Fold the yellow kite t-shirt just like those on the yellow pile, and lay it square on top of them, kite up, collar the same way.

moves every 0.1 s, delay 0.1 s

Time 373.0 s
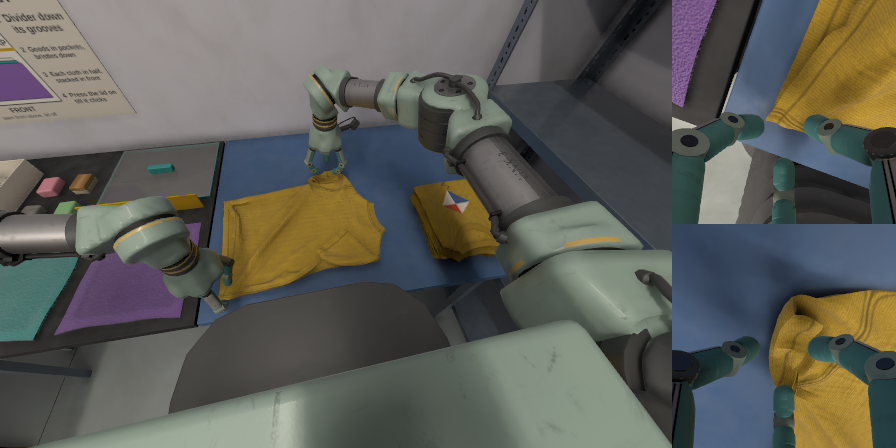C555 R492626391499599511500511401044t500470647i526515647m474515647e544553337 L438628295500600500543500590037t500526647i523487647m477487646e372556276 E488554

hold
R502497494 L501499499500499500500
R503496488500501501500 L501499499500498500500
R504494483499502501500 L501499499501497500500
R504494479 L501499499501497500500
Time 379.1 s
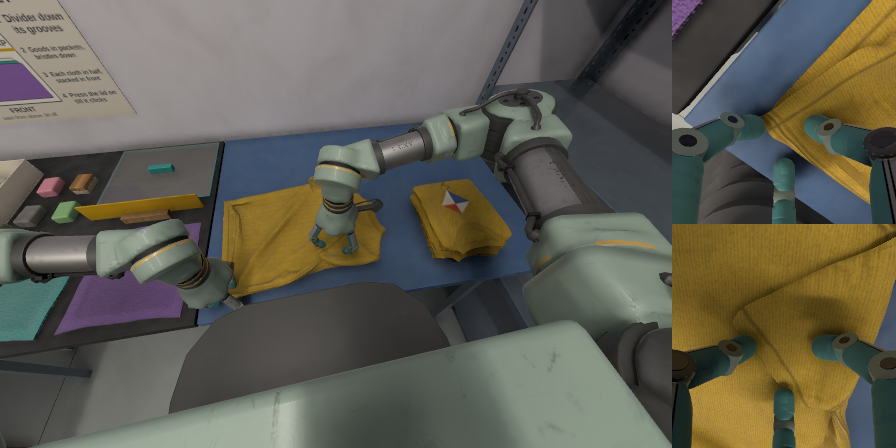C555 R500632330498600502474502403050t500467647i528517647m471517647e569557336 L440635295501600507509493599037t500526647i523487646m477487646e372565275 E488554

Lt500499500
L500499500t500495500i497502500m504502500
L500500501
L501501502t500495500i496502500m504502500
L501502502t500495500i496502500m504502500
L501503503t500495500m504502500
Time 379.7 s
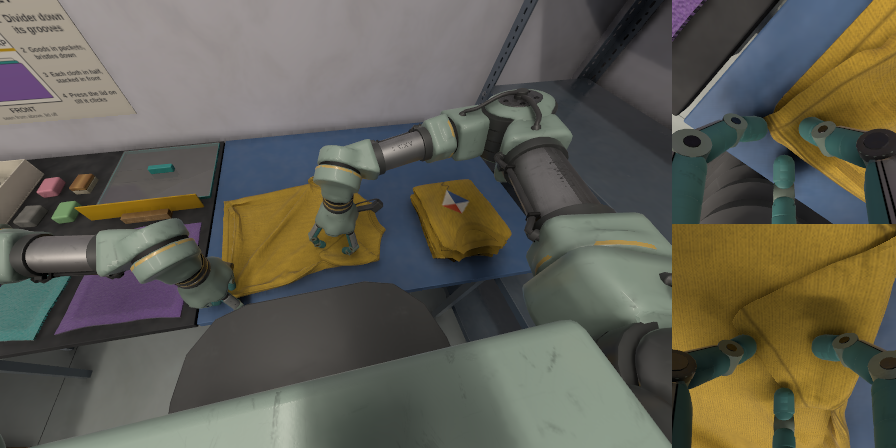C555 R500632330498600502474502403050t500467647i528517647m471517647e569557336 L440635295501600507509493599030t500522647i520488646m480488646e372565275 E488554

L501503503t500495500i497502501m504502500
L501502503t500495500i498501501m503502501
L501501503t500495500i498501501m503502501
L501501503t500495500i497502501m503503501
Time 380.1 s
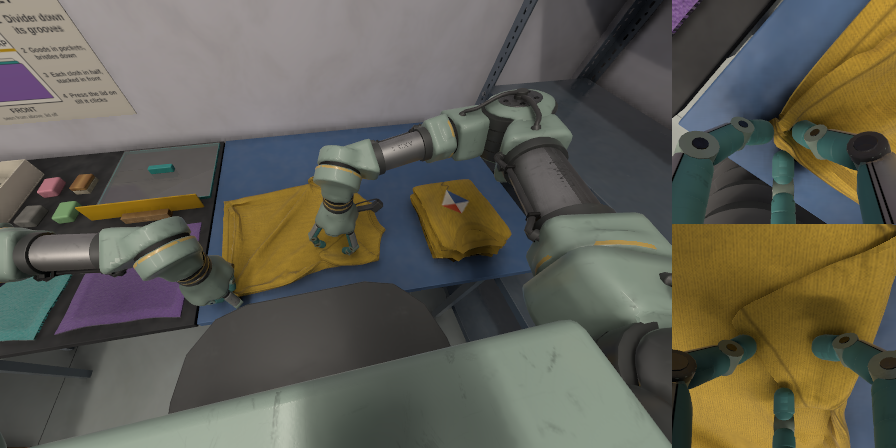C555 R499628333498600502473502404050t500467647i528517647m471517647e568553339 L439630300501600507510493599017t500515647i515491646m485491646e371561281 E488554

Lt500495500m504503500
L501502502t500495500i497502501m504503500
L501501502t500495500i497502501m504503500
L501501502t500494500i496502501m504503500
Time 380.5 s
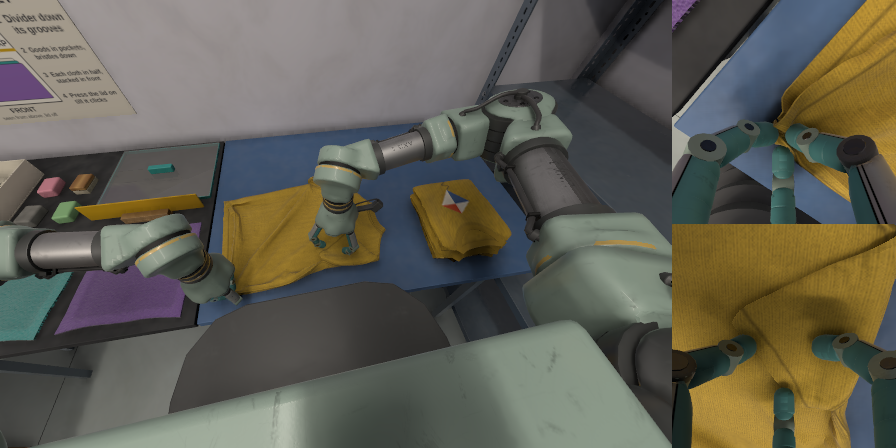C555 R500632330498600502474502403050t500467647i528517647m471517647e569557336 L440635297501600507509493599008t500510647i511493646m490493647e373565276 E488554

L501502502t500494499i496503500m505504499
L500502502t500498499i499501499m506504499
Lt500491495i491507495m510507494
L500502501t500481489i479514485m522514484
